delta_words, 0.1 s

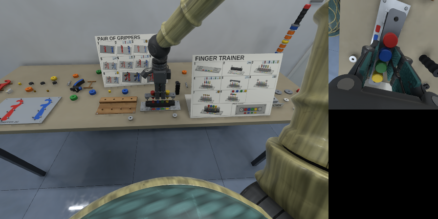R -21 419 518, -1 100 0, -5 0 100, 27. Base. Head -17 46. Camera 511, 0 72 70, 100 0 0

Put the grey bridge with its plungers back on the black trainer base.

R down 5 tipaway 0 close 4 B500500500
